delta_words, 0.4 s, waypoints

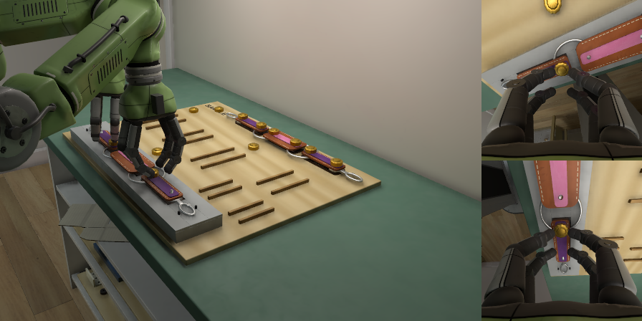R -146 368 741, 7 99 -10, 82 0 57, 19, tips 18 -18 146, 18 18 146, -18 17 147, -18 -17 147. L -272 367 890, -12 99 -2, 21 0 -98, 19, tips 19 17 146, 18 -18 147, -18 -17 146, -18 17 147. Base. Camera 442, 1 43 90, 100 -2 0

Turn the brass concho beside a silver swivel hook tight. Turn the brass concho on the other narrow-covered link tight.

R right 7 away 12 ccw 52 open 1t500500500i500500500m500500500r500500500 L right 9 down 1 near 11 ccw 53 open 1t500500500i500500500m500500500r500500500
